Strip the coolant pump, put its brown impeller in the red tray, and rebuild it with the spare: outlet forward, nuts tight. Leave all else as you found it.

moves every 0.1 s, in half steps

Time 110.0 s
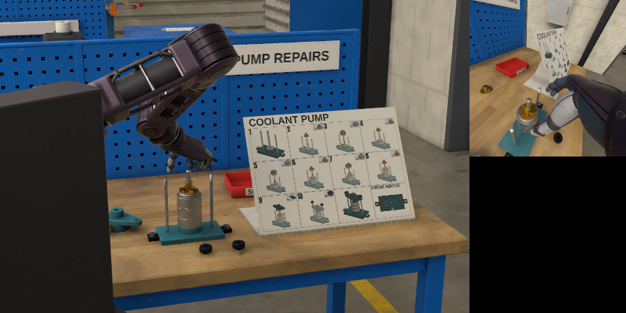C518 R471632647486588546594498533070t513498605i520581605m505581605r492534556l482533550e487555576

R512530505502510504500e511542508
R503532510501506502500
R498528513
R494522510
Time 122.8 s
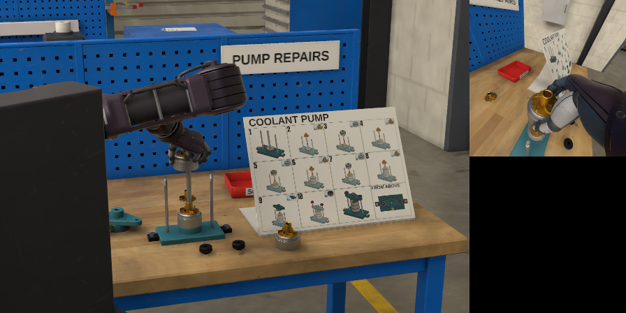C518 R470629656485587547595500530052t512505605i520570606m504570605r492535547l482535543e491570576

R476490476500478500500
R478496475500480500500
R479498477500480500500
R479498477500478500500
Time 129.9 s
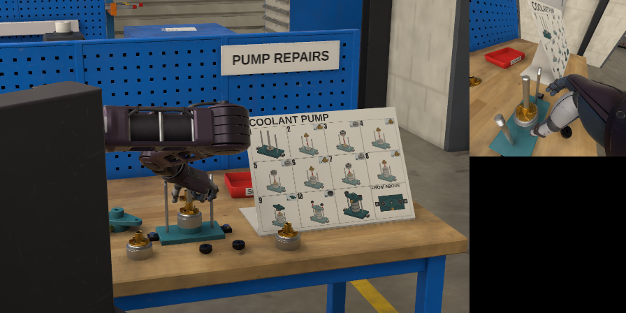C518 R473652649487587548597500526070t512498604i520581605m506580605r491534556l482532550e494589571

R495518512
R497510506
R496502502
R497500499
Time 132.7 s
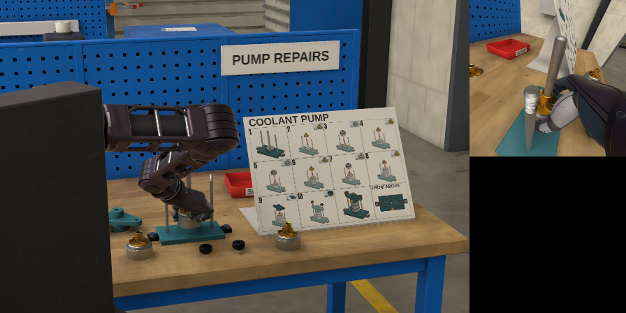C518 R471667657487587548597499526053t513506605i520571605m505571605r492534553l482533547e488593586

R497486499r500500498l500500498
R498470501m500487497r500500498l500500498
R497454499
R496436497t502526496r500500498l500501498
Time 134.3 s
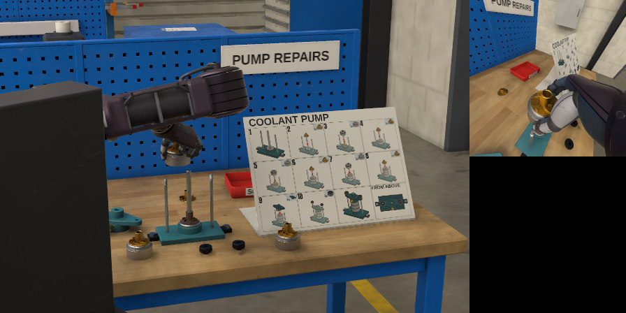C518 R464626655479587545590500543052t512506605i520571606m505571605r492535547l482535543e492571573

R461486487500470500500e502486483
R465488489500472500500
R473490492500480500500
R484494495500488500500
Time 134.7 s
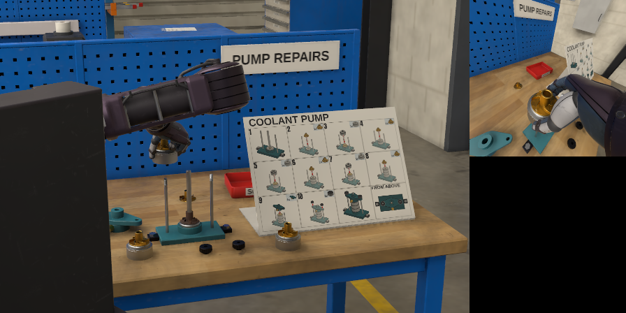C518 R457624653471587540581500559052t512506605i520571606m505571605r492535547l482535543e493569571

R491496496
hold
hold
R497496499
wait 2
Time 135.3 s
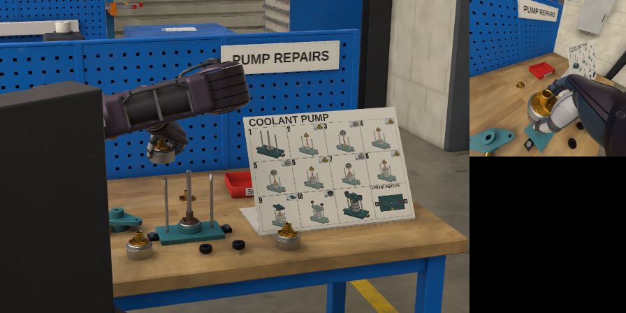C518 R456624653470587540579500561052t512506605i520571606m505571605r492535547l482535543e493569570

hold
B502504500
B509514500
B517528500
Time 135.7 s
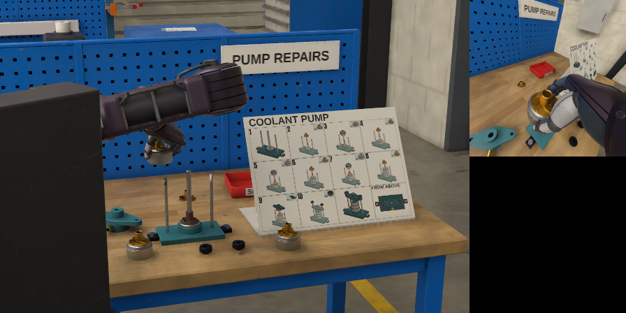C518 R455624652469587539579500561052t512506605i520571606m505571605r492535547l482535543e490569570

B523538500
B524541500
B522536500
B516526500
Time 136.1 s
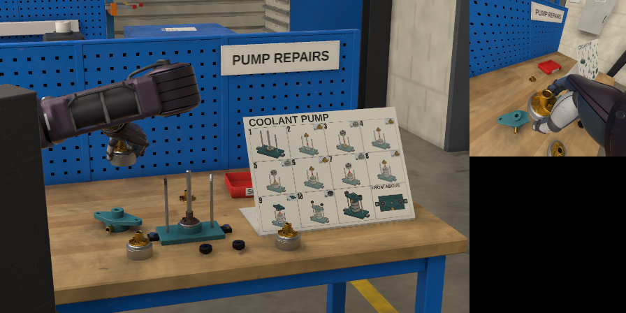C518 R433624647470587540579499561052t512506605i520571606m505571605r492535547l482535543e472569565

B507512500
hold
R506500499501500502500
hold
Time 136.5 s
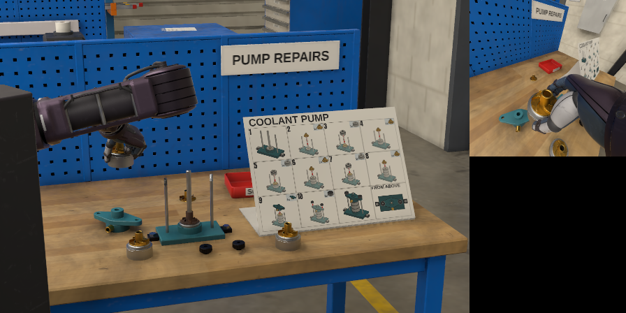C518 R433625647469586540579500561052t512506605i520571606m505571605r492535547l482535543e468569564

hold
R491494496
hold
hold
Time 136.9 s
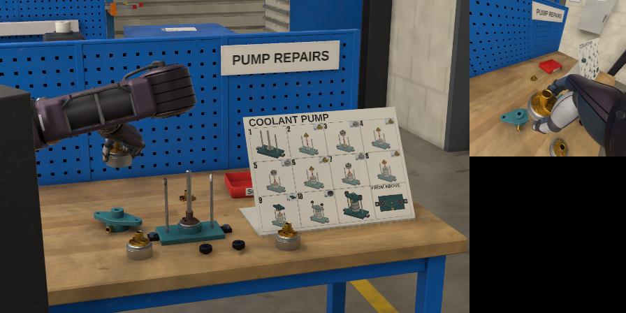C518 R432624646470586540579500561052t512506605i520571606m505571605r492535547l482535543e468569564

R495510498500496500500
R486524496500492500500
R477548492500486500500
R472570490500480500500
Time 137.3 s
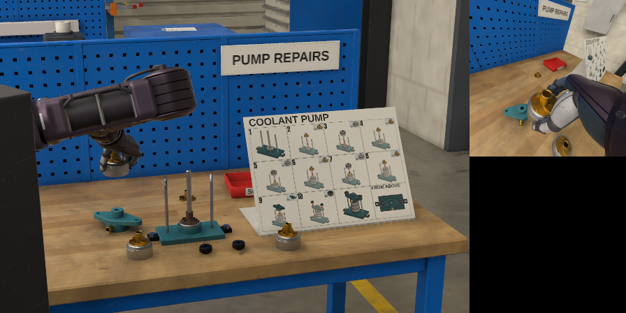C518 R429632645467586538575500566052t512506605i520571606m505571605r492535547l482535543e468571565

R465588489500474500500
R462596488500470500500
R462598488500470500500
R464600487500472500500
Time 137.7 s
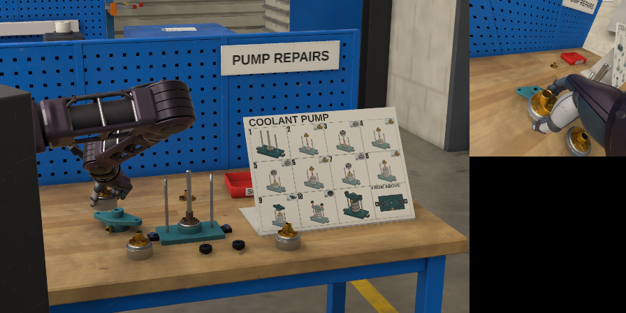C518 R422652643459586530559500581052t512506605i520571606m505571605r492535547l482535543e468578571

R469592489499476498500i498487499m501487497r500501499
R477582492499482498500
R486568494500490500500
R494556497
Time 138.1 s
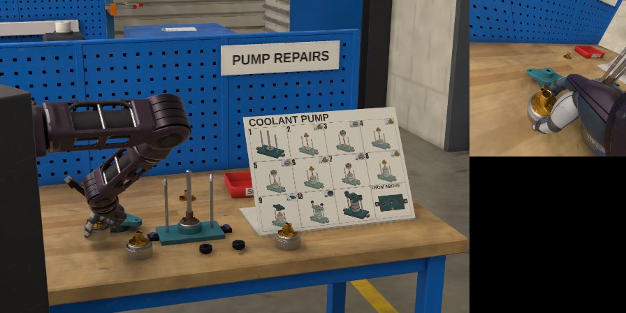C518 R417669642456586525550500587052t512505605i519571606m505571605r492536547l482535543e465587579

R499538498
R499524498
R499512498
hold
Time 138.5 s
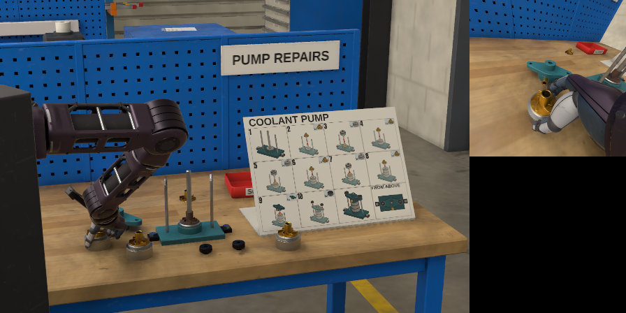C518 R418674642456586525550500587053t512505604i519571606m506571605r492536547l482535543e463590581

R499500498
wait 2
Rt501520498i499490499m500491498
R497500499t500507500i500497500m500497500
Rt500499500i500501500m500501500
Rt500497500i500503500m500503500
Rt500496500i499504500m500504500
hold
R499498498t500495500i500506500m500507500r500500501l500500501
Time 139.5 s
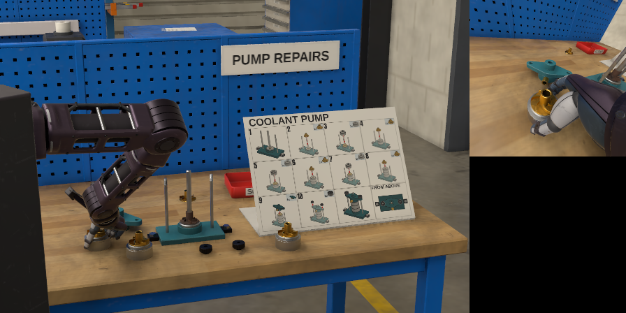C518 R418674642457586525550500587062t512500604i519576606m506576605r492536547l482535543e463590582

R504488495r500497503l501498503
R510476493t500498500r500499504l500499503
R520454487r500498504l501498503
R530434484500502500500i500501500r500500505l500499504
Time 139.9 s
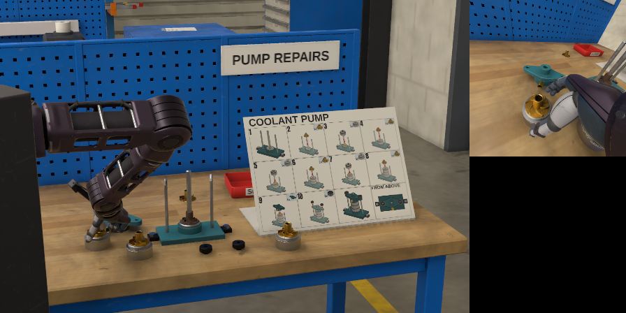C518 R421668640457587525550500586070t512498604i520580606m506581605r492534551l482533546e465587577

R537414485500512500500
R539402488500522500500
R539396493500530500500r500500502l500500501
R537396496500534500500
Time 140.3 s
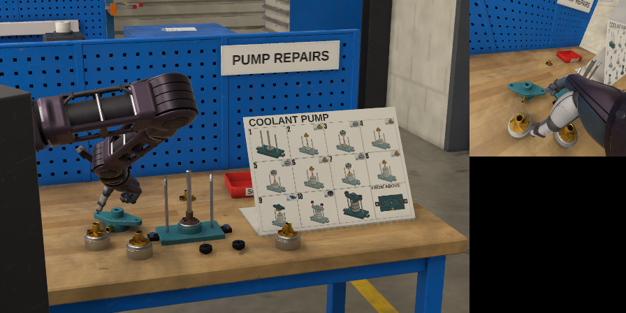C518 R430647638461587532564500577070t512498604i520581606m506581605r492534555l482533549e469574565

R533400498500536500500l501500501
R530410497500532500500
R522432499502524499500
R513458500502514499500
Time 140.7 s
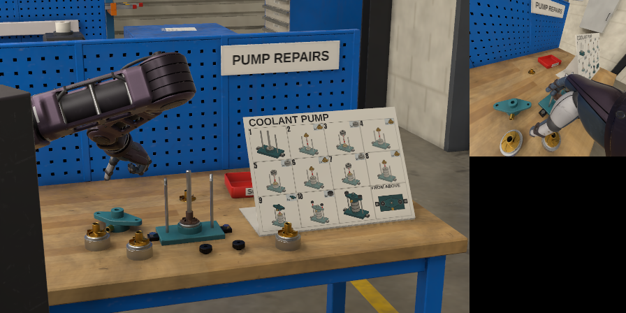C518 R436631638469587539578500563070t512498604i520581606m506581605r492534556l483533550e468563558

R505480502500508500500
R501492502
hold
R497498499
hold
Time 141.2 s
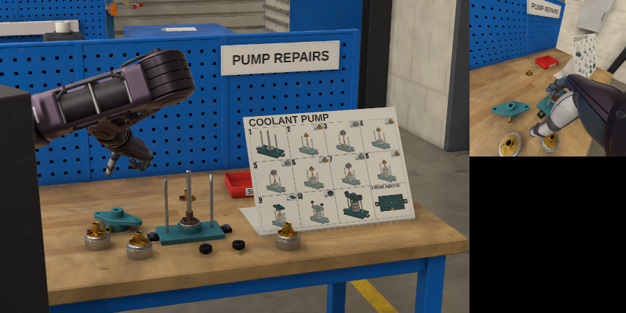C518 R437629638470587540580500561070t512498604i520581606m506581605r492534556l483533550e468562558

hold
hold
B498496500
B493486500
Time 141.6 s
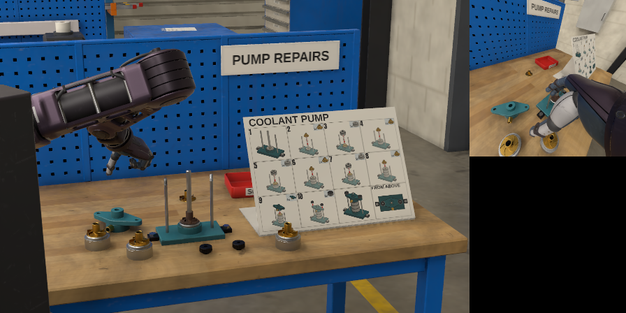C518 R437629638470587540580500561070t512498604i520581606m506581605r492534556l483533550e469562558

B486473499
B480463499
B477459499
B479461499
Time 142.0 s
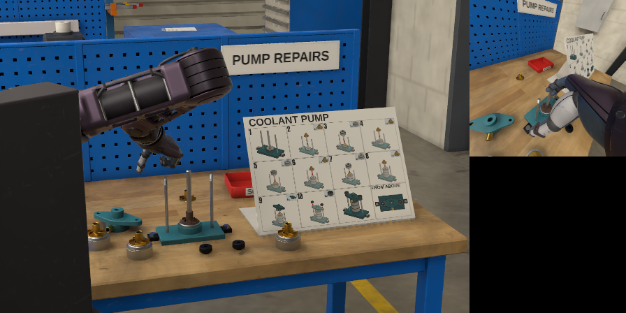C518 R456630644469587540580501560070t512498604i520581606m506581605r492534556l483533550e484562563

B484469499
B491483500
hold
hold
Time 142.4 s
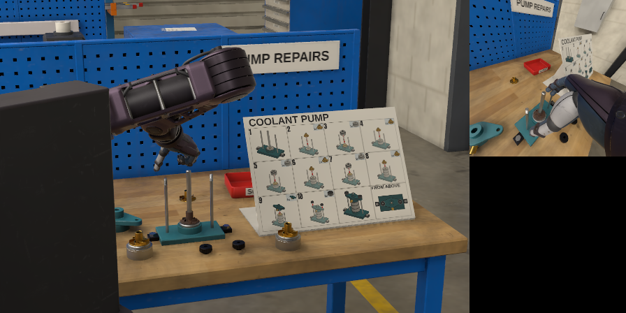C518 R462629645470587540580500560070t512498604i520581606m506581605r492534556l483533550e493562565

hold
hold
hold
hold
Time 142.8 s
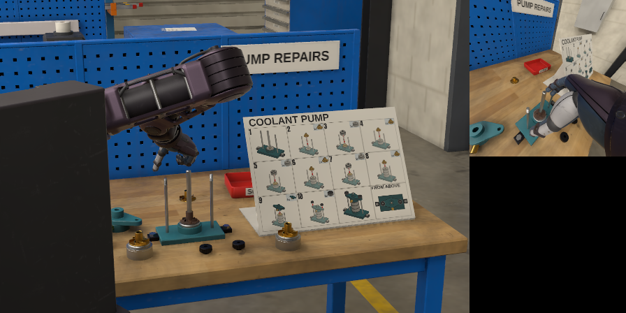C518 R462629646470587540580500560070t512498604i520581606m506581605r492534556l483533550e493562565

hold
hold
R500504500500504500500
R507510501500508500500
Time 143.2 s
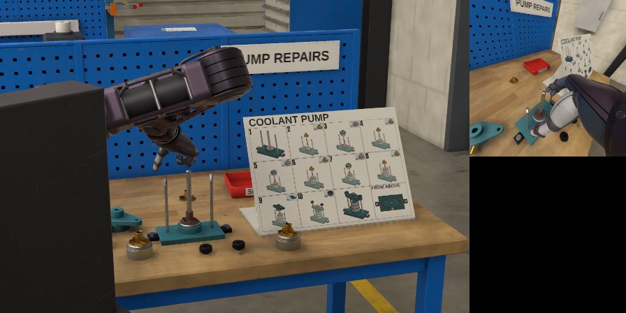C518 R462630645470587540581500559070t512498604i520581606m506581605r492534556l483533550e493562565

R515520499500516500500
R521526498500524500500
R522528499500524500500
R521528500499524498500
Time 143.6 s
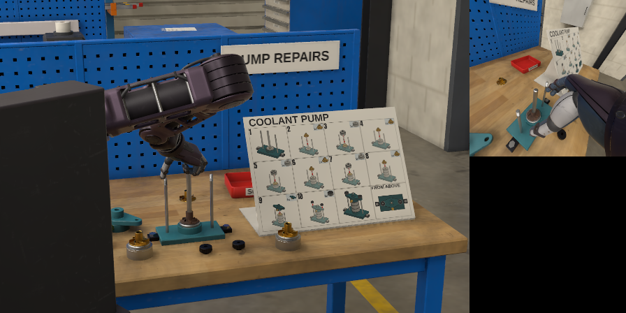C518 R467635645476587544589501546070t512498604i520581606m506581605r492534556l483533550e494566568

R522534502501524497500
R522538502502526499500
R516538505500524500500
R511536508499522498500
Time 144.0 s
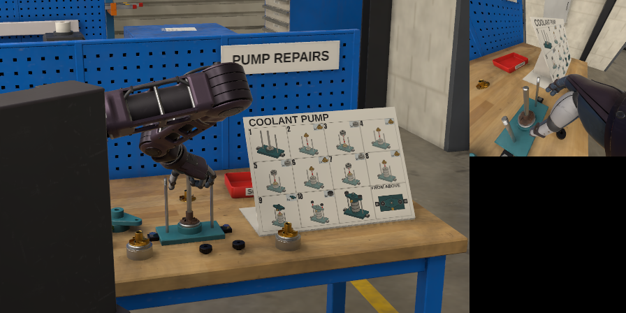C518 R472642646484586548595500532070t512498604i520581606m506581605r492534556l483533550e493571573

R504534512499514498500
R501534515500506500500
R499530514
R497524511
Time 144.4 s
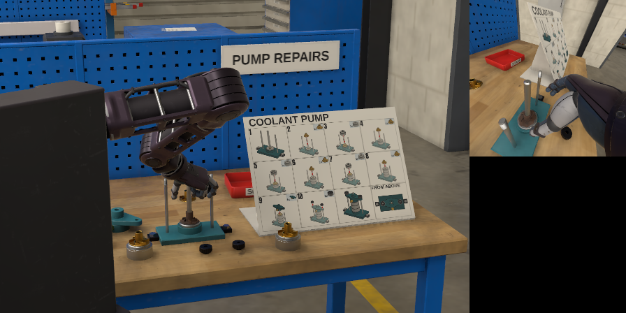C518 R473650649487586549597500526070t512498604i520581606m506581605r492534556l483533550e492574579

R495514507
hold
hold
R497500499
hold
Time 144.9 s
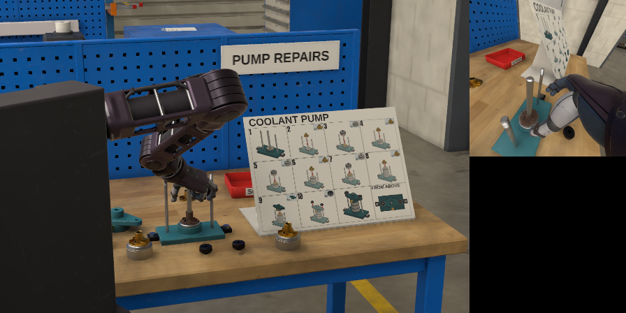C518 R473651650487587548597500526070t512498604i520581606m506581605r492534556l483533550e491575581

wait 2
Rm500499500
Rt500498500i498503500m499488498
Rt501495499i496506499m498467485
Rt500493499i494507498m499462469
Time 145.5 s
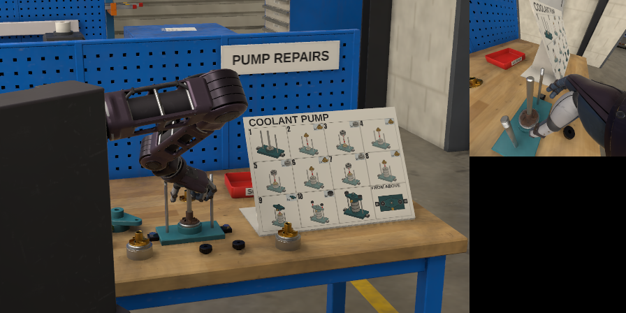C518 R473651650487587548597500526066t512496604i518584605m504565602r492534556l483533550e491575581

Rt500494499m501471461
Ri497503499
hold
hold
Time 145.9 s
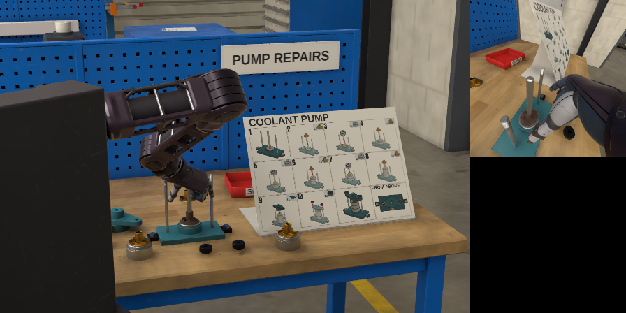C518 R473651650487587548597500526061t512490603i513589604m505537563r492534556l483533550e491575581

hold
R496502502t501511501i500483501
R496506505
R497510506t500514501i500486501
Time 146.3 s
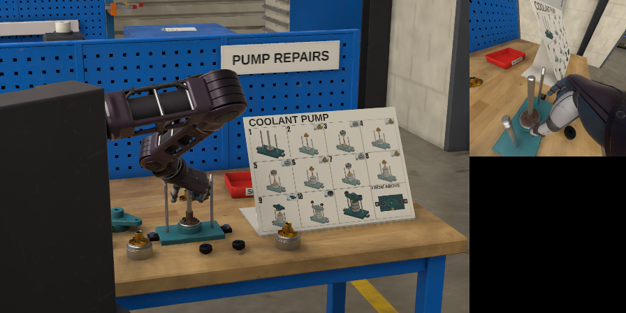C518 R473652651487587548597500526043t513500605i513574605m505536563r492534556l483533550e491576582

R497514506t500512500i500487500
R494520510t500512500i500488500
R492528515t500511500i500494500
R491536521t500502500
